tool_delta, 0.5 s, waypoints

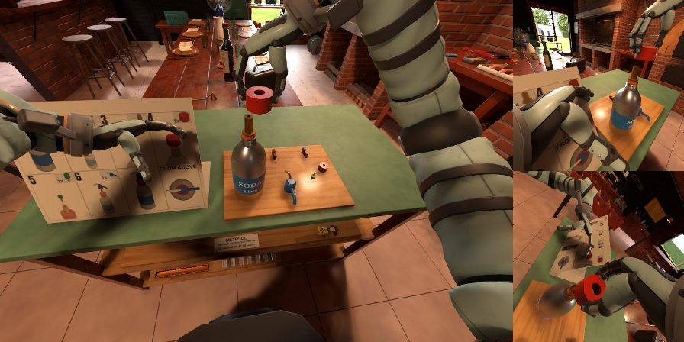R 11 145 306, 1 100 -1, -96 1 30, 42, tips 12 12 105, 21 67 105, 6 67 105. L -164 244 245, 73 66 -16, -21 0 -98, 81, tips 13 24 95, 17 -102 96, 4 -104 97. Base. Camera 465, 3 76 65, 100 -4 0

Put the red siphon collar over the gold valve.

R505520509499500485485t502523495i499487498m500489497 L500500500500499500500t500500500m500500500 B500500500
